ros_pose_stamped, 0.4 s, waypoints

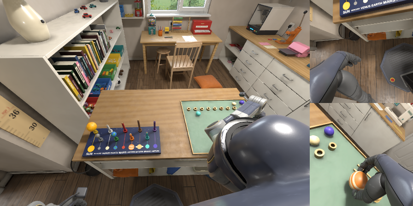R 219 -804 74, 0 -1 -100, -21 -98 1, 44, tips 15 16 125, 24 76 125, 7 76 126, -9 40 59, -21 40 53. L 187 213 136, -52 -9 -85, -84 -14 53, 96, tips 15 12 123, 21 -106 124, 4 -106 125, -13 -107 122, -28 -104 102. Base. Head -26 48. Camera 102 -37 728, 60 -30 -74, -45 -90 0
right_pose: {position: {x: 0.2191, y: -0.8036, z: 0.0739}, orientation: {x: 0.994, y: -0.105, z: 0.001, w: 0.004}}
right_gripper: {position: 0.0445}
right_thumb: {thumb_x: 0.0149, thumb_y: 0.0161, thumb_z: 0.1246}
right_index: {index_x: 0.0243, index_y: 0.0755, index_z: 0.1252}
right_middle: {middle_x: 0.0066, middle_y: 0.0756, middle_z: 0.1256}
right_ring: {ring_x: -0.0095, ring_y: 0.0401, ring_z: 0.0591}
right_little: {little_x: -0.0210, little_y: 0.0396, little_z: 0.0532}
left_pose: {position: {x: 0.1872, y: 0.2131, z: 0.1357}, orientation: {x: 0.736, y: -0.619, z: -0.177, w: 0.211}}
left_gripper: {position: 0.0960}
left_thumb: {thumb_x: 0.0150, thumb_y: 0.0120, thumb_z: 0.1231}
left_index: {index_x: 0.0211, index_y: -0.1057, index_z: 0.1242}
left_middle: {middle_x: 0.0040, middle_y: -0.1062, middle_z: 0.1253}
left_ring: {ring_x: -0.0125, ring_y: -0.1069, ring_z: 0.1215}
left_little: {little_x: -0.0281, little_y: -0.1044, little_z: 0.1022}
base: {forward: 0.0000, left: 0.0000, turn_left: 0.000}
head: {pan: -0.461, tilt: 0.837}

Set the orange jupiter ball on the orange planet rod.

right_pose: {position: {x: 0.2192, y: -0.8039, z: 0.0861}, orientation: {x: 0.995, y: -0.105, z: 0.001, w: 0.002}}
right_gripper: {position: 0.0296}
right_thumb: {thumb_x: 0.0153, thumb_y: 0.0284, thumb_z: 0.1231}
right_index: {index_x: 0.0236, index_y: 0.0697, index_z: 0.1245}
right_middle: {middle_x: 0.0065, middle_y: 0.0693, middle_z: 0.1243}
right_ring: {ring_x: -0.0104, ring_y: 0.0419, ring_z: 0.0562}
right_little: {little_x: -0.0210, little_y: 0.0405, little_z: 0.0516}
left_pose: {position: {x: 0.1873, y: 0.2130, z: 0.1357}, orientation: {x: 0.735, y: -0.619, z: -0.176, w: 0.212}}
base: {forward: -0.0001, left: -0.0002, turn_left: 0.000}
head: {pan: -0.460, tilt: 0.837}
